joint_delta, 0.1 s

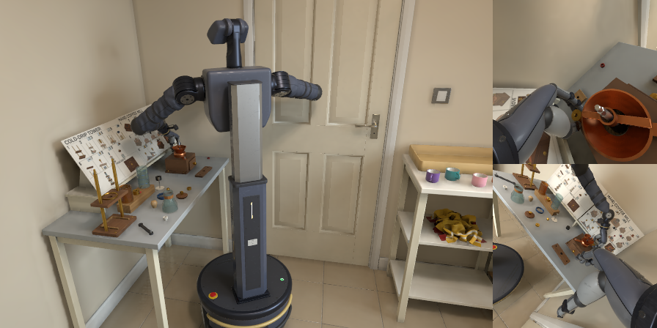R joints 61 60 -71 133 82 -58 -11, 360 -111 1047, 0 0 -100, 18 98 0, 96, tips 15 -12 123, 21 106 124, 4 106 125, -13 107 122, -28 104 102. L joints 40 44 -52 76 74 -47 -25, 592 261 866, -2 -1 -100, -76 65 1, 15, tips 8 -30 124, 28 -57 126, 12 -64 125, -10 -42 62, -21 -41 56. Torso joints 806. Base. Camera -1478 403 1541, 89 -26 -36, -29 -96 -3

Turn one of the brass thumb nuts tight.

R500499500500500500500500i500500500 L500500500499501500498505t499504500i504499500m500495500r500500500l500500500 B500500500
